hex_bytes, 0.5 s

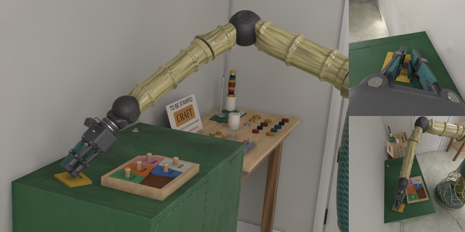R -264 572 1469, -63 67 -39, -52 0 85, 15. Base. Camera 1512, 2 26 96, 100 -6 0

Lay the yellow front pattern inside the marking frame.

88F80877C800800800FEF800800800
